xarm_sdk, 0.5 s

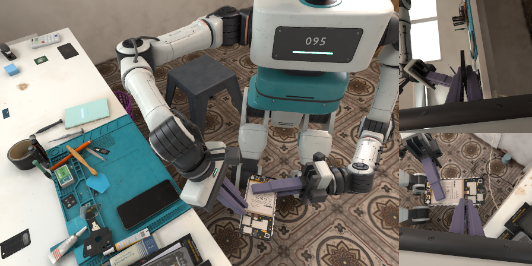R 531 -141 84, -5 47 -88, 97 -20 -16, 5. L 464 -106 50, 30 -95 0, -1 0 -100, 8. Camera 814 -131 640, -65 -20 -73, -21 97 -8
right.set_servo_cartesian([531.3, -140.9, 84.1, -169.6, -26.6, 73.4])
right.set_gripper_position(37)
left.set_servo_cartesian([463.8, -106.2, 50.4, -90.1, -0.4, -162.4])
left.set_gripper_position(50)

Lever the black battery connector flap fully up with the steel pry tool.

right.set_servo_cartesian([535.1, -140.4, 82.0, -150.7, -21.3, 55.8])
right.set_gripper_position(3)
left.set_servo_cartesian([462.8, -108.1, 51.8, -89.8, -0.1, -163.1])
left.set_gripper_position(1)
